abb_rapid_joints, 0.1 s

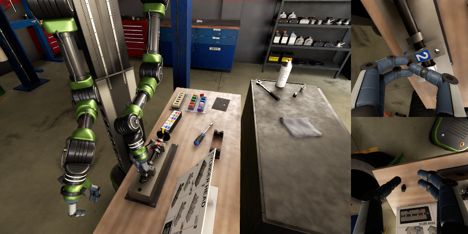R joints 24 -3 99 -27 -66 -135, 442 -432 942, 0 1 -100, -43 90 1, 35, tips 0 -27 146, 12 25 147, -12 25 147. L joints -53 21 66 -24 -70 -123, 413 -188 920, -19 1 -98, 98 -2 -19, 0, tips 0 8 128, 12 -10 132, -12 0 127. Torso joints 804. Base. Camera 907 -401 1599, -59 52 -62, 68 73 -2
T_ROB_R: MoveAbsJ [24.1,-3.3,99.2,-27.0,-66.1,-134.7], vmax, fine, tool0;
T_ROB_R: g_MoveTo 34.5;
T_ROB_R: Set_thumb [0.0,-26.6,145.6];
T_ROB_R: Set_index [11.5,25.1,146.7];
T_ROB_R: Set_middle [-11.5,25.0,146.7];
T_ROB_L: MoveAbsJ [-53.4,20.8,66.3,-24.2,-70.1,-122.8], vmax, fine, tool0;
T_ROB_L: g_MoveTo 0.0;
T_ROB_L: Set_thumb [0.0,7.7,128.2];
T_ROB_L: Set_index [11.5,-10.1,131.7];
T_ROB_L: Set_middle [-11.5,-0.1,127.0];
Set_torso [803.9];
Set_base [0.0,0.0,0.0];

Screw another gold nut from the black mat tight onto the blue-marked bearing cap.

T_ROB_R: MoveAbsJ [24.1,-3.4,99.3,-27.0,-66.1,-134.7], vmax, fine, tool0;
T_ROB_R: g_MoveTo 34.8;
T_ROB_R: Set_thumb [0.0,-27.1,145.8];
T_ROB_R: Set_index [11.5,25.2,146.6];
T_ROB_R: Set_middle [-11.5,25.1,146.6];
T_ROB_L: MoveAbsJ [-52.6,18.2,69.9,-13.9,-61.1,-151.1], vmax, fine, tool0;
T_ROB_L: Set_thumb [0.0,-7.3,118.2];
T_ROB_L: Set_index [11.5,6.9,119.7];
T_ROB_L: Set_middle [-11.5,5.2,123.1];
Set_base [-0.2,0.0,0.0];
